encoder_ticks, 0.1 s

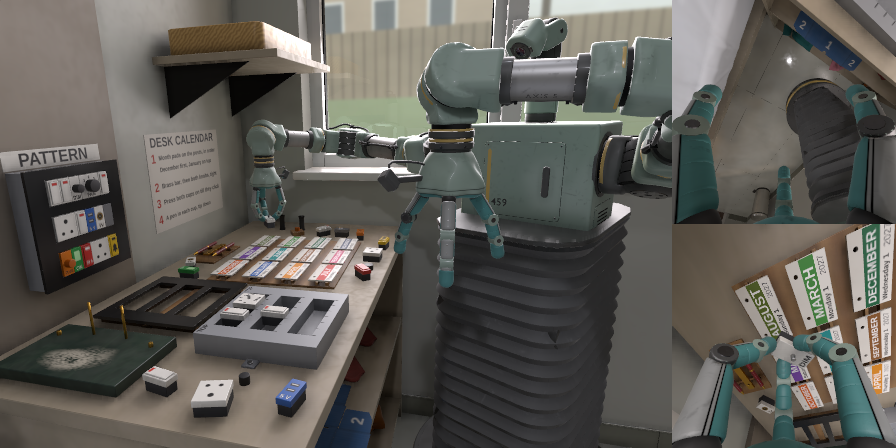R joints 76 102 -69 83 -129 119 53, 254 -697 106, 0 -1 -100, 36 93 -1, 22, tips 0 -18 146, 18 10 147, -16 9 147. L joints 112 20 -95 91 -106 112 -55, 489 55 198, 0 0 -100, 0 -100 0, 142, tips 0 82 147, 71 -41 147, -71 -41 147. Torso joints 244. Base. Camera 1016 361 398, -68 -69 -24, -70 71 -3
2908,3205,1259,2997,583,3401,2652,22,0,-18,146,18,10,147,-16,9,147,3319,2271,964,3089,841,3321,1419,142,0,82,147,71,-41,147,-71,-41,147,244,0,0,2048

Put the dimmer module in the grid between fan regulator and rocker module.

2910,3122,1289,3094,558,3436,2703,8,0,-11,143,6,5,141,-4,3,140,3319,2272,964,3090,841,3320,1420,142,0,82,147,71,-41,147,-71,-41,147,244,0,0,2048
